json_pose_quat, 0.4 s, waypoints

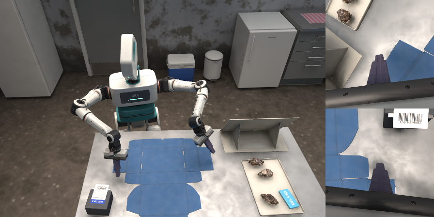R 625 -165 42, 30 -5 -95, -34 -94 -6, 0. L 595 428 82, 20 45 -87, 53 -80 -29, 0. Base. Camera 1539 -30 1333, -74 12 -66, 17 98 -2
{"right": {"position": [0.625, -0.165, 0.042], "rotation": [0.005, -0.972, 0.178, -0.156], "gripper": 0.000}, "left": {"position": [0.595, 0.428, 0.082], "rotation": [0.196, -0.934, -0.251, -0.162], "gripper": 0.000}, "base": [0.000, 0.000, 0.000]}

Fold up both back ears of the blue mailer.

{"right": {"position": [0.625, -0.166, 0.042]}, "left": {"position": [0.678, 0.375, 0.055], "rotation": [0.034, -0.983, -0.087, -0.159]}}
